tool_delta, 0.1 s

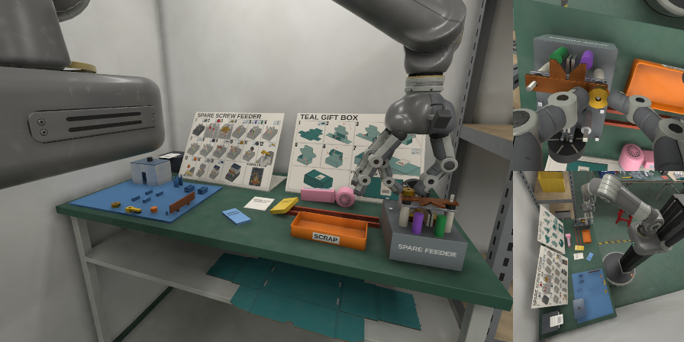R 302 175 500, 0 100 0, -97 0 25, 18, tips 0 -22 176, 30 95 176, 0 20 177, -30 95 176. Base. Camera 1130, 0 27 96, 100 1 0

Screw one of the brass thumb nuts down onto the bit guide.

R501500501500500498486t500501499i500501499m500499500r500500500 B500500500
